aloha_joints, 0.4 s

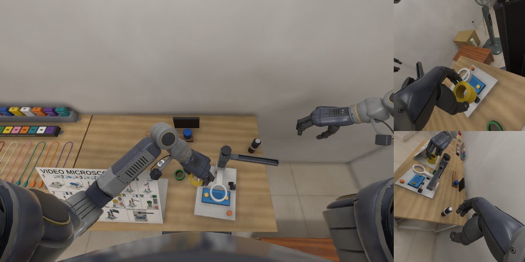R joints 87 71 -91 78 108 -78 -83, 401 -410 302, 0 0 -100, 37 93 0, 49, tips 15 15 125, 24 79 125, 7 79 126, -10 41 66, -21 39 60. L joints 52 21 -94 100 57 -85 -71, 272 -3 204, 0 -1 -100, 45 89 -1, 51, tips 15 -13 124, 24 -79 125, 6 -79 125, -10 -43 56, -22 -42 51. Torso joints 829. Base. Head 0 60. Camera 99 -2 853, 49 0 -87, 0 -100 0
[0.910, 0.374, -1.643, 1.749, 0.989, -1.481, -1.232, 0.53, 0.015, -0.013, 0.124, 0.024, -0.079, 0.125, 0.006, -0.079, 0.125, -0.010, -0.043, 0.056, -0.022, -0.042, 0.051, 1.524, 1.231, -1.590, 1.358, 1.883, -1.365, -1.442, 0.51, 0.015, 0.015, 0.125, 0.024, 0.079, 0.125, 0.007, 0.079, 0.126, -0.010, 0.041, 0.066, -0.021, 0.039, 0.060, 0.829, 0.000, 0.000, 0.000, 0.000, 1.052]

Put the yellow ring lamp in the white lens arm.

[0.525, 0.336, -1.499, 1.741, 0.895, -1.389, -1.026, 0.38, 0.016, -0.036, 0.120, 0.023, -0.068, 0.124, 0.006, -0.066, 0.122, -0.010, -0.043, 0.056, -0.021, -0.041, 0.052, 1.524, 1.231, -1.590, 1.360, 1.882, -1.364, -1.440, 0.51, 0.015, 0.015, 0.125, 0.023, 0.079, 0.125, 0.007, 0.078, 0.126, -0.010, 0.041, 0.066, -0.021, 0.039, 0.060, 0.829, 0.000, 0.000, 0.000, 0.002, 1.051]
